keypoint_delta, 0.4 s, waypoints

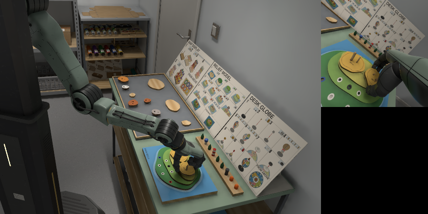R 180 834 860, 0 100 0, 93 0 38, 60, tips 19 16 149, 31 95 150, 8 95 150, -13 51 67. Base. Camera 904, 5 54 84, 100 -8 0

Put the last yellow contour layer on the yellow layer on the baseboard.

R500500500496500498504500502t501498500i500501500m500501500r500499501
